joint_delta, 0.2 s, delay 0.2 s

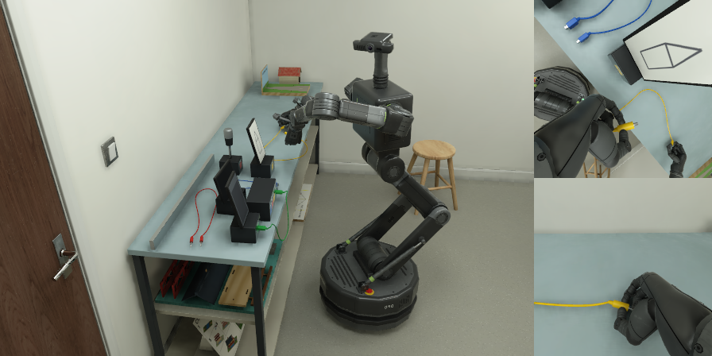R joints -33 47 51 81 76 -47 17, 287 -696 14, 41 31 -86, 60 -80 0, 1, tips 18 35 106, 19 56 108, 7 45 62, -10 43 56, -22 42 51. L joints 113 4 -118 101 108 -23 157, 372 -208 185, -19 -94 -28, -29 -22 93, 1, tips 17 -35 106, 20 -56 108, 7 -45 62, -11 -43 55, -22 -42 50. Torso joints 286. Base. Camera 878 1825 1078, -16 -86 -47, -98 21 -5

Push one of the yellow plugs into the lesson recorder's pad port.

R476499549534526467484499t501512494i502489494m500500500r500500500l501499501 L500500500500500500500499t502487494i502513493m500500500r500500500l501501501 B500500500
